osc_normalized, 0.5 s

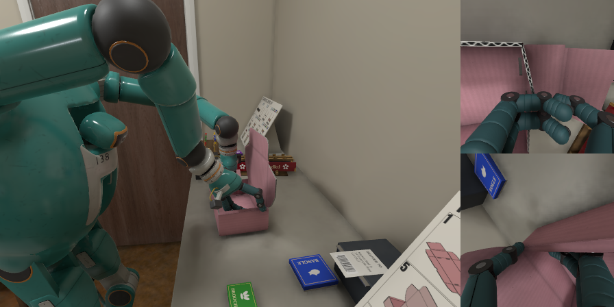R 531 -100 66, 65 3 -76, -70 41 -58, 39, tips 0 -29 146, 12 28 147, -12 26 146. L 488 118 26, 3 17 -98, -5 98 17, 0, tips 0 31 129, 12 23 93, -12 23 90. Base. Camera 430 -646 425, 8 94 -33, 100 -9 -2

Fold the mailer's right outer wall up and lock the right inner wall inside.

[-0.005, -0.001, -0.027, -0.094, -0.088, 0.202, 0.64, 0.000, 0.023, -0.003, 0.000, 0.012, 0.000, 0.000, -0.021, -0.004, 0.000, 0.000, 0.000, 0.000, 0.000, 0.000, 1.00, 0.000, 0.000, 0.000, 0.000, 0.000, 0.000, 0.000, 0.000, 0.000, 0.000, 0.000, 0.000]
